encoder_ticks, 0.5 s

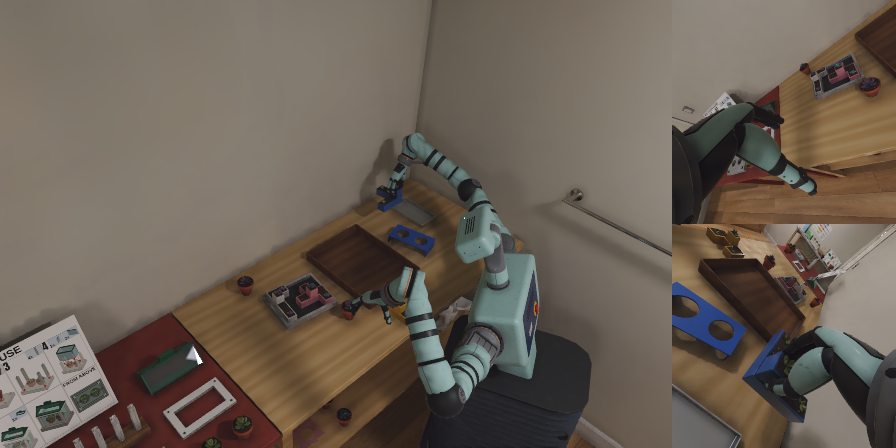R joints 92 81 -46 49 161 -124 -25, 592 -461 160, 0 0 -100, 39 92 0, 26, tips 13 18 104, 18 57 105, 4 58 105. L joints 39 112 33 110 151 -121 81, 412 339 315, 0 0 -100, -100 0 0, 81, tips 13 10 103, 18 -89 104, 3 -90 105. Torso joints 107. Base. Camera 118 1362 1500, 29 -72 -63, -92 -39 3
3093,2974,1528,2608,3879,640,1768,26,13,18,104,18,57,105,4,58,105,2496,3327,2419,3301,3761,666,2971,81,13,10,103,18,-89,104,3,-90,105,107,0,0,2048

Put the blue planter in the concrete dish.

3095,2974,1528,2615,3875,644,1772,12,15,42,97,17,42,101,4,49,102,2497,3317,2419,3300,3759,658,2972,81,13,10,103,18,-89,104,3,-90,105,108,10,52,2027
